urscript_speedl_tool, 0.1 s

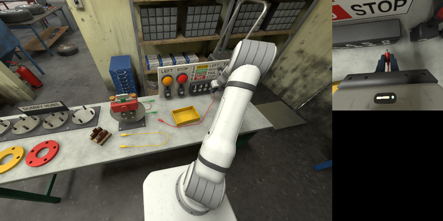R 348 583 699, -8 92 37, 98 0 20, 13. Base. Head -10 49. Camera 654, 0 75 66, 100 0 0

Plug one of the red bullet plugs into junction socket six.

speedl(in_tool([0.035, 0.004, 0.019, 0.00, 0.00, 0.00]), a=5)
rq_move(254)
set_base([0.000, 0.000, 0.00])
set_head([0.00, 0.00])
